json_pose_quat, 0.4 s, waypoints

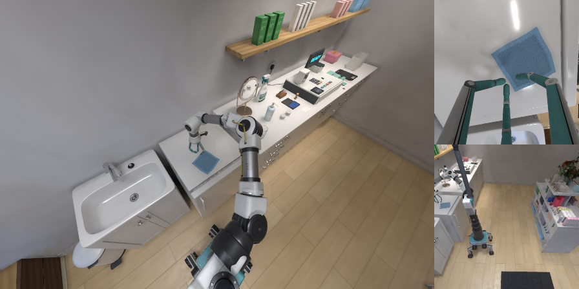R 589 -401 935, -1 0 -100, -61 79 0, 20, tips 0 -9 200, 27 16 200, -8 4 200. Base. Head -47 54. Camera 71 -64 1848, 40 -43 -81, -73 -68 0
{"arm": {"position": [0.589, -0.401, 0.935], "rotation": [0.002, 0.322, -0.947, -0.001], "gripper": 0.020, "thumb": [0.000, -0.009, 0.200], "index": [0.027, 0.016, 0.200], "middle": [-0.008, 0.004, 0.200]}, "base": [0.000, 0.000, 0.000], "head": [-0.818, 0.935]}

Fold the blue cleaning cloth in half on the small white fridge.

{"arm": {"position": [0.605, -0.400, 0.862], "rotation": [0.002, 0.322, -0.947, 0.000], "thumb": [0.000, -0.010, 0.200], "middle": [-0.007, 0.004, 0.200]}}
